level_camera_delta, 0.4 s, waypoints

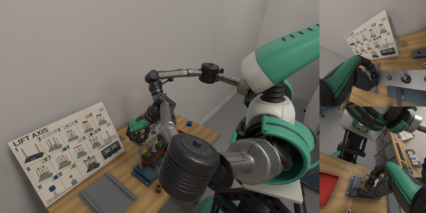R 37 515 730, 0 100 1, 56 1 -83, 19, tips 14 30 124, 24 63 124, 6 64 124, -10 40 63, -21 40 56. L -80 515 589, 0 100 0, 99 0 -16, 21, tips 16 -29 124, 23 -64 125, 6 -65 125, -10 -41 65, -21 -39 59. Base. Camera 1498, 1 51 86, 100 -1 0

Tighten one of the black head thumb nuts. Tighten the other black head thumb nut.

R502498499499599501485t505529489i498487496m499487495r500500496l500501497 L499499499500585501483t502471488i498511496m499515494r500500495l501499496 B500500500
